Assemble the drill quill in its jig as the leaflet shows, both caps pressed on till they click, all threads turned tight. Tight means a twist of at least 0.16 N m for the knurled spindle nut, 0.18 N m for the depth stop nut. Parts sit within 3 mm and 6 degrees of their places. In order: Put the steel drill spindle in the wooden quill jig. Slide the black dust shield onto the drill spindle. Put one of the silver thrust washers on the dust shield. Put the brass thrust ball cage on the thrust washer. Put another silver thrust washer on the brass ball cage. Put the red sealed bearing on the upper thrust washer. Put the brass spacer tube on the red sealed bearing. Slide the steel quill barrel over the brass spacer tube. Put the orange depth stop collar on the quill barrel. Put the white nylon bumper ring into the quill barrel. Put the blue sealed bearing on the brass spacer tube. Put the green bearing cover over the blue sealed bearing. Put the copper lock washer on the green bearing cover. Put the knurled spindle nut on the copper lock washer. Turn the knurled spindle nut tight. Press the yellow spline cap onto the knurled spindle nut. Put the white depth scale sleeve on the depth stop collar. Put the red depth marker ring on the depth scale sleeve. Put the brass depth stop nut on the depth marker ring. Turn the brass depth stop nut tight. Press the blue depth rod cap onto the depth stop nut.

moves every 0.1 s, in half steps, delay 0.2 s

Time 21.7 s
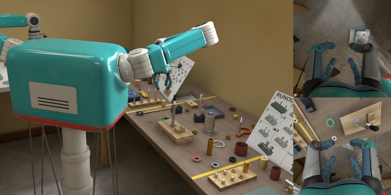C522 R521635621501600500440501420054t500466623i534500623m500534623r466500623e559556562 L355612643500600500587500550050t500532623i532500623m500469623r468500623e296559599

R436550574502480499500e434538579
R436552572500480500500
R438554569501478502500
R441560565503478501500
R451572557503480501500
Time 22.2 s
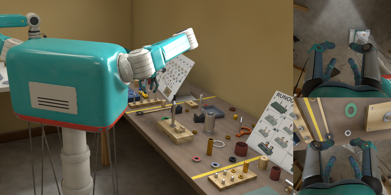C522 R504649641501600499457500410054t500466623i534500623m500534623r466500623e543567585 L355612643500600500587500550050t500532623i532500623m500469623r468500623e296559599

R458582545503482501500
R473584529502488499500
R487578515
R495564504
R500546500
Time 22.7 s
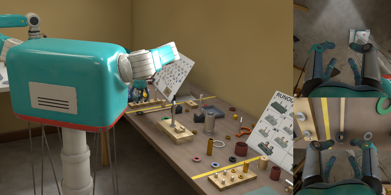C522 R494670654501600500472500404054t500466623i534500623m500534623r466500623e525585596 L355612643500600500587500550050t500532623i532500623m500469623r468500623e296559599

R500526500
R499512498
hold
hold
hold
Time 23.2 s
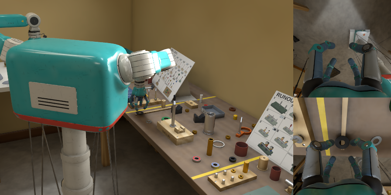C522 R493680654501600500472500404054t500466623i534500623m500534623r466500623e520593596 L355612643500600500587500550050t500532623i532500623m500469623r468500623e296559600

R504514500501500502500
R507532501
R504540500
R500534500
R499526498
R500516500500500500500
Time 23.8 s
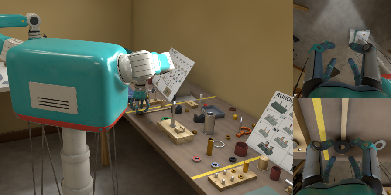C522 R494685655500600500472500404054t500466623i534500623m500534623r466500623e519598596 L355612643500600500587500550050t500532623i532500623m500469623r468500623e296559600

hold
R499500498
hold
hold
R499494498t500505500i496500500m500495500r505500500
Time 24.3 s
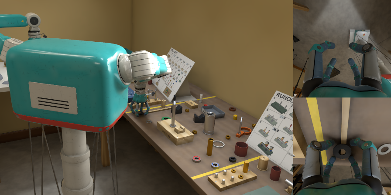C522 R494690655500600500472500404054t500466623i534500623m500534623r466500623e516601596 L355612643500600500587500550050t500532623i532500623m500469623r468500623e296559600

R499492498
Rt500505500i496500500m500495500r505500500
R499494498t500505500i496500500m500495500r505500500
Rt500505500i496500500m500495500r505500500
Rt500501500i496500500m500499500r505500500
Rt500503499i498500499m500496499r502500499
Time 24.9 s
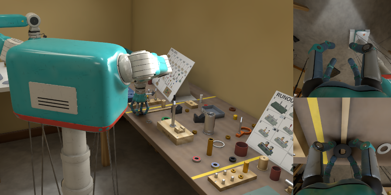C522 R494689655500600500472500404044t500472623i530500623m500529623r471500623e517601596 L355612643500600500587500550050t500532623i532500623m500469623r468500623e296559600

Rt500506498i493500498m500491497r507500498
Rt500508497i490500497m500488496r509500497
R501494497r509500497
R501478497
R502458499
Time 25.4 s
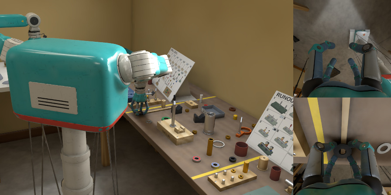C522 R494689655500600500472500404040t500474623i527500623m500527623r474500623e517601596 L355612643500600500587500550050t500532623i532500623m500469623r468500623e296559600

R500434500
R501414497
R507400490
R515396480
R525402467498498501500
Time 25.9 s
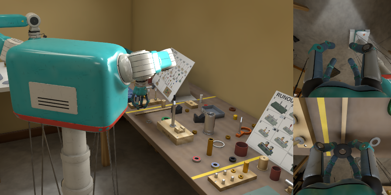C522 R494676655500600500472500404039t500475623i527500623m500527623r474500623e522591596 L355612643500600500587500550050t500532623i532500623m500469623r468500623e296559600

R535410456
R547424442500496500500e569434454
R553434433500496500500e570436445
R558442429500496500500e567448440
R558444429500496500500
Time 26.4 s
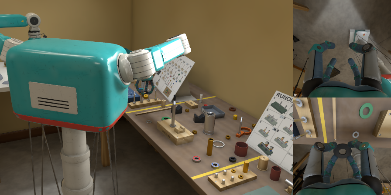C522 R502652645500600501473500404039t500475623i527500623m500527623r474500623e538572588 L355612643500600500587500550050t500532623i532500623m500469623r468500623e296559600

R557448427498496501500
R557448427497496499500
R561450425
R563456424500496500500
R562466422
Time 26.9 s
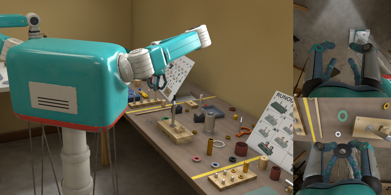C522 R518638626500600500477500403039t500475623i527500623m500527623r474500623e556560570 L355612643500600500587500550050t500532623i532500623m500469623r468500623e296559600

R560476423500496500500
R553490433
R545502443497498499500
R531510462
R517514479
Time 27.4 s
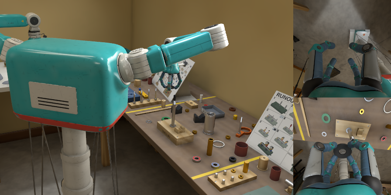C522 R533631606499600501480501402039t500475623i527500623m500527623r474500623e567556545 L355612643500600500587500550050t500532623i532500623m500469623r468500623e296559600

R507512490
R501506497500498500500
R499502498
hold
hold
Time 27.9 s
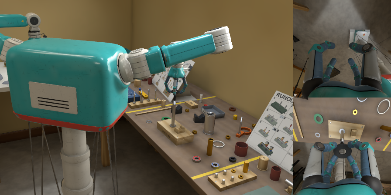C522 R538634601500600500481500402039t500475623i527500623m500527623r474500623e568557540 L355612643500600500587500550050t500532623i532500623m500469623r468500623e296559600

hold
hold
R501508502
R501520502
R500528500
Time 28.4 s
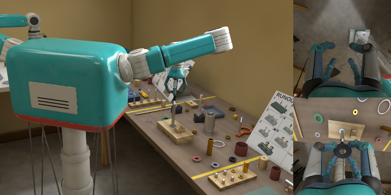C522 R538634601500600500481500402039t500475623i527500623m500527623r474500623e568557540 L355612643500600500587500550050t500532623i532500623m500469623r468500623e296559600

R500528500502500499500e498504510
R500528500
R499526498
R499528498
R499528498
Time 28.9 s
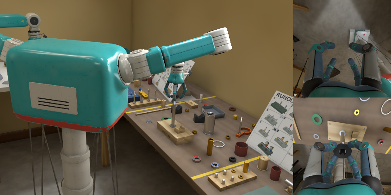C522 R538641601500600500481500402039t500475623i527500623m500527623r474500623e568559542 L355612643500600500587500550050t500532623i532500623m500469623r468500623e296559599

R499528498
R500526500
R500526500
R499526498
R499526498
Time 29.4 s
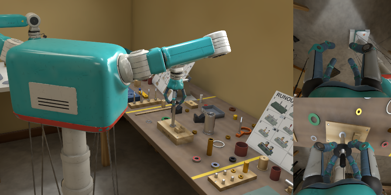C522 R538649601500600500481500402039t500475623i527500623m500527623r474500623e568563545 L355612643500600500587500550050t500532623i532500623m500469623r468500623e296559599

R500524500
R500512500
R499502498
hold
hold
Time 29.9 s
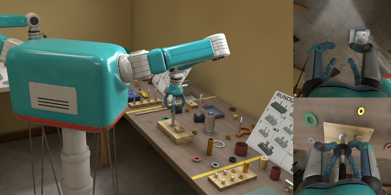C522 R538656601500600500481500402039t500475623i527500623m500527623r474500623e568566547 L355612643500600500587500550050t500532623i532500623m500469623r468500623e296559599

R500500500t500504499i493501498m500492498r507501498
Rt500501499i498500499m500497499r502500499
R500500500t500499500i501500500m500501500r499500500
R499496498t500498500i502500500m500502500r498500500
R499480498t500497500i503500500m500503500r497500500
R502458499t500496500i504500500m500504500r496500500
